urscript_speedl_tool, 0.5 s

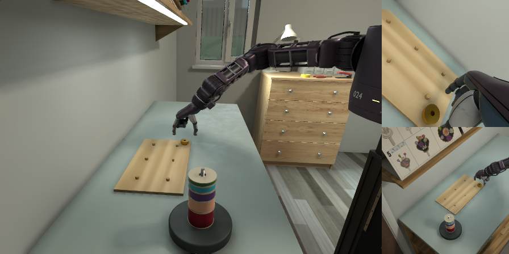R -15 339 792, 0 100 -1, -100 0 2, 45, tips 13 0 104, 13 79 106, 5 36 62, -8 34 55, -18 32 49. Base. Camera 397, 1 37 93, 100 -2 0

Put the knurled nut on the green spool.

speedl(in_tool([0.000, 0.001, 0.021, 0.00, 0.00, 0.00]), a=5)
rq_move(133)
set_thumb([0.000, 0.011, 0.000])
set_index([0.000, -0.009, 0.000])
set_middle([0.000, 0.000, 0.000])
set_ring([0.000, 0.000, 0.000])
set_little([0.000, 0.000, 0.000])
set_base([0.000, 0.000, 0.000])
